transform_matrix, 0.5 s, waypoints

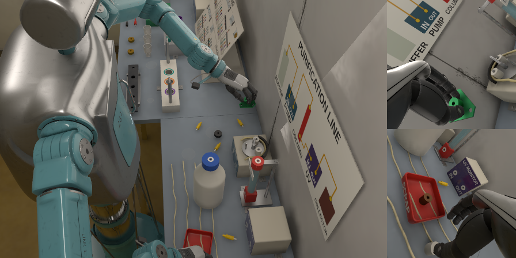R 286 -328 61, 6 -12 -99, 92 39 1, 50, tips 15 14 124, 21 79 125, 4 80 125. L 515 204 187, 45 -3 -89, -73 57 -39, 14, tips 15 -30 124, 21 -58 125, 4 -60 125. Base. Camera 252 -710 1146, 6 64 -77, 100 -8 1
right matrix: -0.388 0.920 0.057 0.286 0.912 0.392 -0.118 -0.328 -0.131 0.006 -0.991 0.061; gripper: 0.050; thumb: 0.015 0.014 0.124; index: 0.021 0.079 0.125; middle: 0.004 0.080 0.125
left matrix: -0.518 -0.727 0.450 0.515 -0.824 0.566 -0.035 0.204 -0.230 -0.389 -0.892 0.187; gripper: 0.014; thumb: 0.015 -0.030 0.124; index: 0.021 -0.058 0.125; middle: 0.004 -0.060 0.125
base: 0.000 0.000 0.000

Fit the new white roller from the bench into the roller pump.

right matrix: -0.142 0.990 0.022 0.276 0.979 0.143 -0.142 -0.352 -0.143 0.002 -0.990 0.055; thumb: 0.016 0.015 0.124; middle: 0.004 0.079 0.125
left matrix: -0.518 -0.727 0.450 0.514 -0.824 0.566 -0.034 0.204 -0.230 -0.389 -0.892 0.187; gripper: 0.000; thumb: 0.015 -0.036 0.123; index: 0.021 -0.053 0.123; middle: 0.004 -0.059 0.125
